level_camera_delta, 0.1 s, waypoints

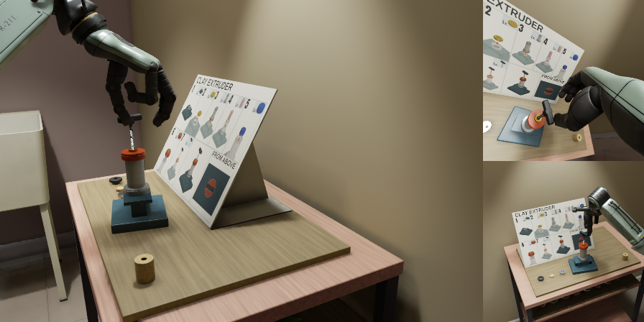R -196 140 763, 1 100 0, 100 -1 6, 40, tips 19 29 148, 31 88 150, 8 89 150, -13 48 80. Camera 376, 0 29 96, 100 1 0

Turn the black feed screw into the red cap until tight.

R480500530499500500507t499493501i500499500m500501500r500500500
